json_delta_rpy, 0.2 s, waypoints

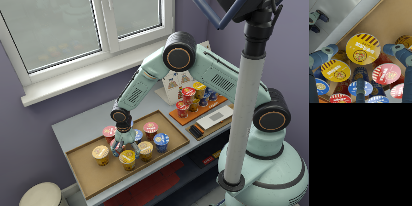R 359 400 121, 1 0 -100, 95 31 1, 91, tips 0 -54 147, 47 27 147, -46 27 147. Base. Camera -333 659 1014, 65 -39 -65, -55 -84 -4

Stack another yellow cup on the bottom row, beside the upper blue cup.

{"arm": {"position": {"x": -1.2, "y": 7.8, "z": -2.0}, "rotation": {"roll": 0.4, "pitch": 0.0, "yaw": -0.1}, "thumb": {"thumb_x": 0.0, "thumb_y": -1.0, "thumb_z": 0.0}, "index": {"index_x": 0.3, "index_y": 0.3, "index_z": 0.0}, "middle": {"middle_x": -0.2, "middle_y": 0.4, "middle_z": -0.1}}}
